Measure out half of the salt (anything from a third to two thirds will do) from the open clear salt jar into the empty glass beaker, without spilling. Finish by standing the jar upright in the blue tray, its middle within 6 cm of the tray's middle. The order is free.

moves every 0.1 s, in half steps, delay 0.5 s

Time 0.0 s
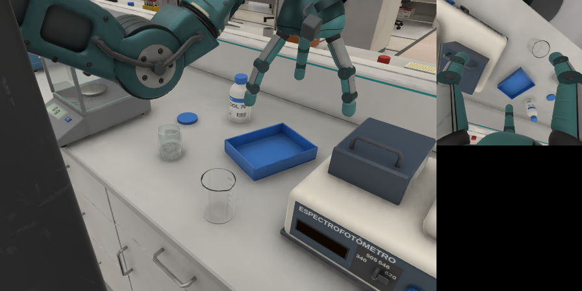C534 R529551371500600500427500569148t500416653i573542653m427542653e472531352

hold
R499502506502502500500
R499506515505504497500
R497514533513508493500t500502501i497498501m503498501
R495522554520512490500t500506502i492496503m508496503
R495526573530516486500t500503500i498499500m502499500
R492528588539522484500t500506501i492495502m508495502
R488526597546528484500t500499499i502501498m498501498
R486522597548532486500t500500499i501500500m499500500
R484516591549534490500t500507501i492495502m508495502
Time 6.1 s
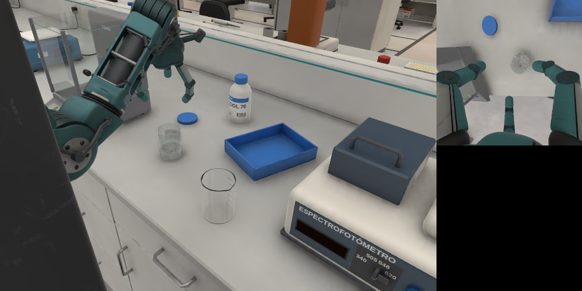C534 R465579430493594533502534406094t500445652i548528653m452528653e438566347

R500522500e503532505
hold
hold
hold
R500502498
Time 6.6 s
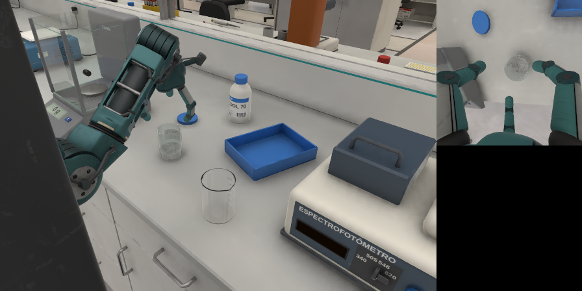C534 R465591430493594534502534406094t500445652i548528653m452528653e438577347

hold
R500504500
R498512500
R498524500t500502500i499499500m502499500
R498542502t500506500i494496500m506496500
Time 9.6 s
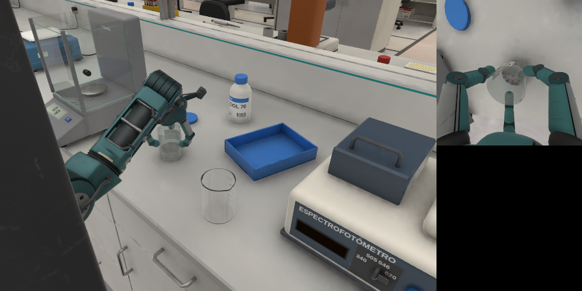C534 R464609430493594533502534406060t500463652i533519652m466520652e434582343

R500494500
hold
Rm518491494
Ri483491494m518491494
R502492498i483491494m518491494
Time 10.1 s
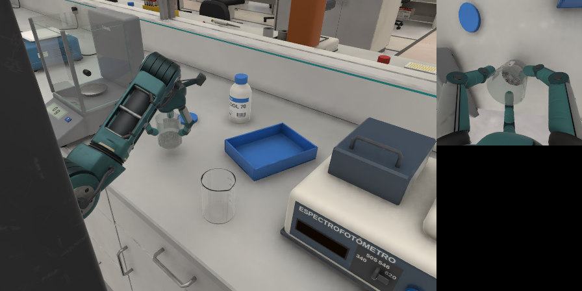C534 R465601430493594534502534406060t500463652i533519652m466520652e436581345

R503482493500500498500i483491494m518491494
R509468486496500493500i483492494m518492494
R515456476491500488500i483492494m518492494
R523450464488500480500i483492495m518492495
R531452453484500475500i483492495m518492495
R534458448482502471500i483492495m518492495
R534466446481502469500i483492494m519492494
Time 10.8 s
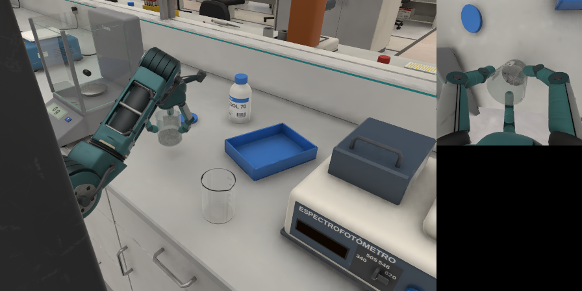C534 R465598429494594533502533406059t500463652i532519652m466520652e437580346

R536472446481500469500i483492494m519492494
R536478446481500469500i483492494m519492494
R536484446481500469500i483492494m519492494
R536486446481500469500i483492494m519493494
R536490446481500469500i483492495m519493495
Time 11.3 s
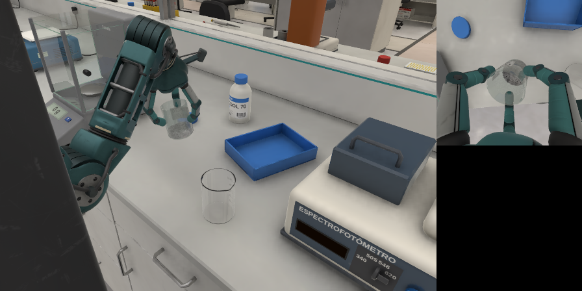C534 R473586418516597520507520402059t500463652i532519652m466520652e439578349

R536494446481500469500i483492495m519493495
R534496446481500467500i483492494m519493494
R534498448483500467500i483493494m519493494
R532500450483500469500i483493494m519493494
R530502451483500469500i483493494m519493494
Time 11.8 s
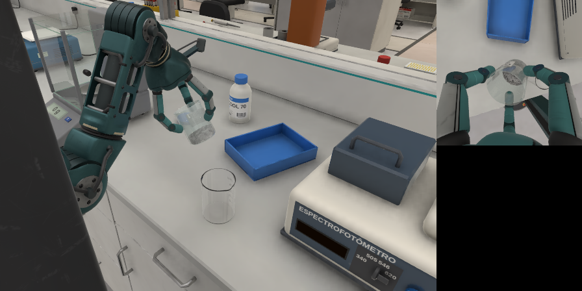C534 R484580402544590505510500401059t500463652i532519652m466520652e437580346

R529504455483500469500i483493495m519493495
R526508458483502469500i483493495m519493495
R523510463483502467500i483493494m520494494
R521512465483500467500i483493494m520494494
R520512467483500469500i483493494m520494494
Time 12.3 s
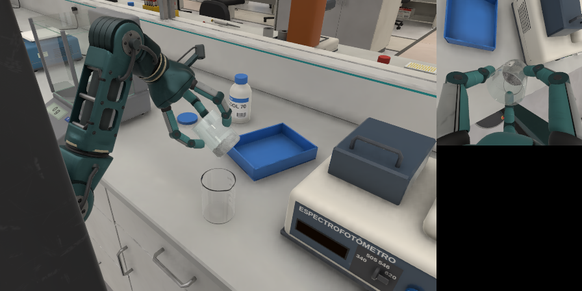C534 R495579387568572491508481402059t500463652i532519652m466520652e432585338

R517514472484500471500i483493494m520494494
R512514479484500473500i482493494m520494494
R507512486487500476500i482493494m520494494
R505510493490500484500i482493494m520494494
R501508496494500491500i482493494m520494494
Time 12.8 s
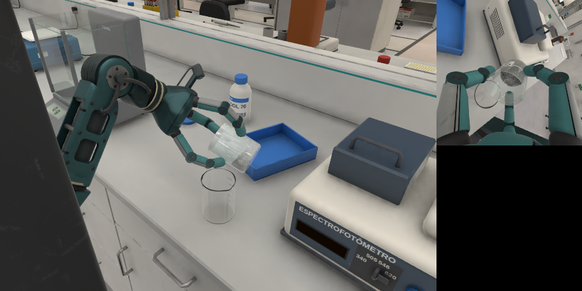C534 R502581376587546481499464407059t500463652i532519652m466520652e423589326

Ri482493494m520494494
Ri482493494m520494494
Rt500511497i482493494m520494494
Ri482493494m520494494
Ri482493494m520494494
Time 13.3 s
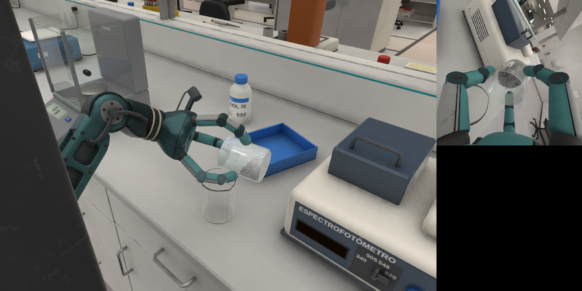C534 R505584372594525477490455412059t500463652i532519652m466520652e418591319

Ri482493494m520494494
Ri482493494m520494494
Ri482493494m520494494
Ri482493494m520494494
Ri482493494m520494494
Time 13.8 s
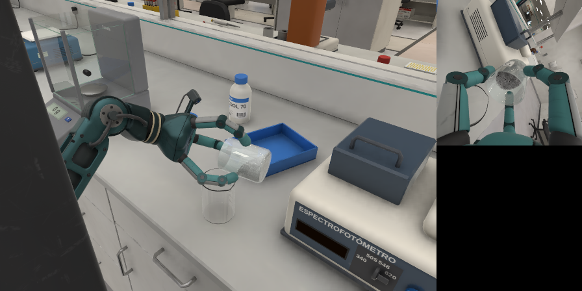C534 R505584371594524476490454412059t500462652i532519652m466520652e418591319

Ri482493494m520494494
Ri481493494m520494494
R500500500500500498500i481493494m520495494
Ri481493494m520495494
Ri481493494m521495494
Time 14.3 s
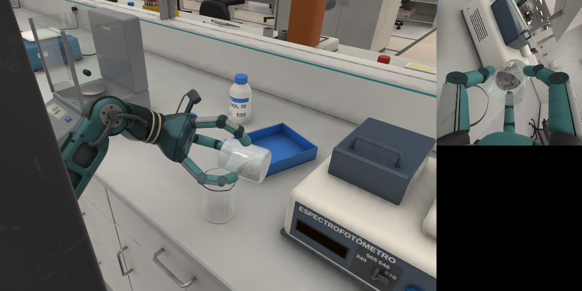C534 R505584371594524476490454412059t500462652i532519652m466520652e418591319

Ri481493494m521495494
Ri481493494m521495494
Ri481493494m521495494
Rt500511498i481493494m521495494
Ri481493494m521495494
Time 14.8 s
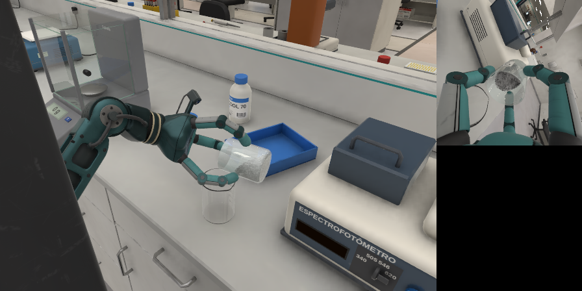C534 R505584371594523476489454412059t500462652i532519652m466520652e418591318

Ri481493494m521495494
Ri481493494m521495494
Ri481493494m521495494
Rt500511497i481493494m521495494
Ri481493494m521495494
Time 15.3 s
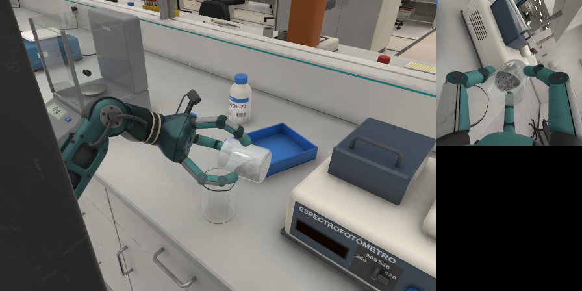C534 R505584371594523476489454412059t500462652i532519652m466520652e418591318

Ri481493494m521495494
Ri481493494m521495494
Ri481493494m521495494
Ri481493494m521495494
Ri480493494m521495494
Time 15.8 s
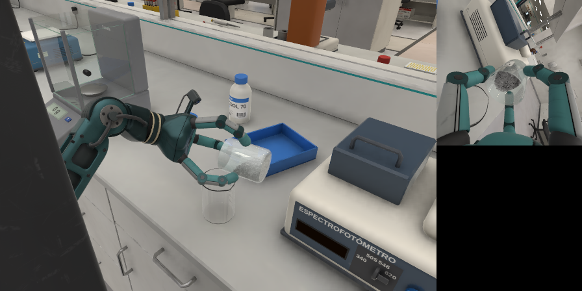C534 R505584371594523476489454412059t500462652i532519652m466520652e418591318

Ri480493494m521495494
Ri481493494m521495494
Ri481494494m521495494
R500500500500500498500i481494494m521495494
R498502500497500495500t500510497i480493494m521495494
R496504501494500489500i480493494m521495494
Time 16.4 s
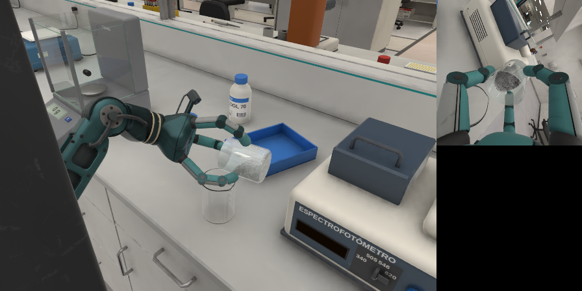C534 R505584371594523476489454412059t500462652i532519652m466520652e418591318

R494506501493498485500i481494494m521495494
R493506504490500482500t500510498i481494494m521496494
R493506504490500480500i481494494m521496494
R493504504490500482500i480494494m521496494
R495502503490500484500t500514497i484491495m518490495
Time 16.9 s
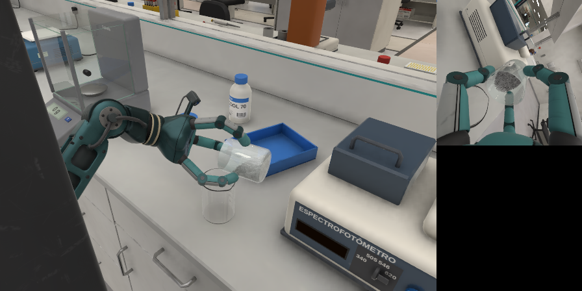C534 R505585372595519476487453413059t500462652i532519652m466520652e417591317

R495502503493500485500
R496502501493500487500
R496500501494498489500
R496498501494498489500
R496498501494500491500
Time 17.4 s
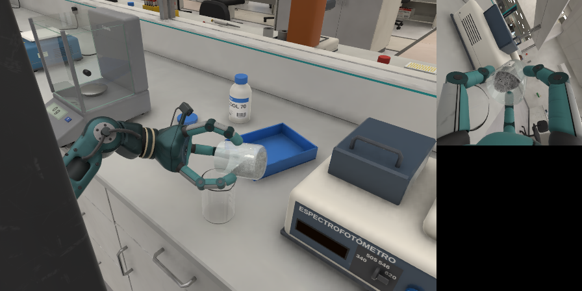C534 R503585373597500475479448417059t500462652i532519652m466520652e415591314

R496500503496500493500
hold
R500500500500500498500
hold
hold
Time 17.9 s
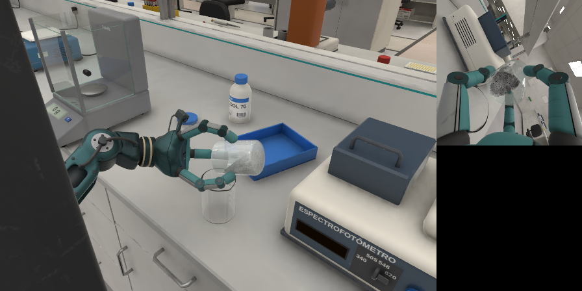C534 R502585373596488476474445420059t500463652i532519652m466520652e414591313

hold
hold
hold
hold
hold
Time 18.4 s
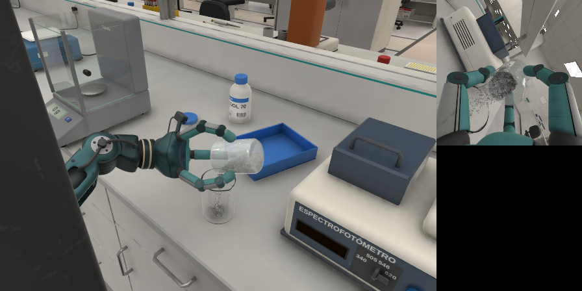C534 R502585373596486477473446421059t500463652i532519652m466520652e414591313

hold
hold
hold
hold
hold
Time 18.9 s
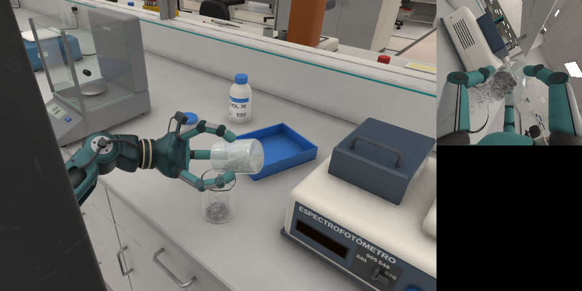C534 R502585373596486476473446421059t500463652i532519652m466520652e414591313

hold
hold
hold
hold
hold
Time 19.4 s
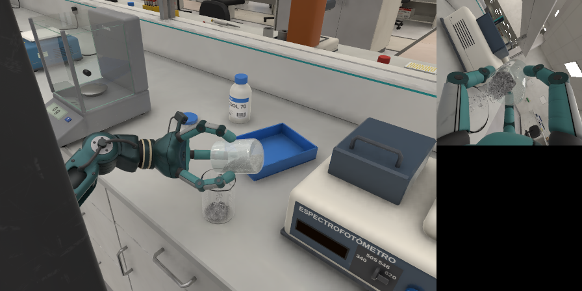C534 R502585373596486476473446421059t500463652i532519652m466520652e414591313

hold
hold
hold
hold
hold
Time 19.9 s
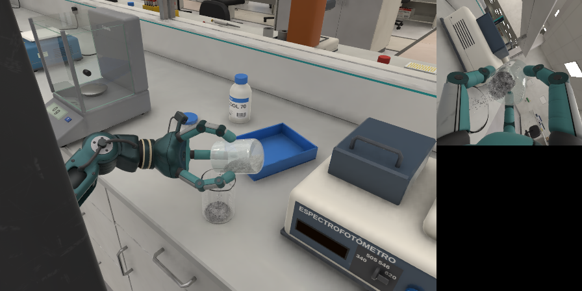C534 R502585373596486476473446421059t500463652i532519652m466520652e414591313

hold
hold
hold
hold
hold
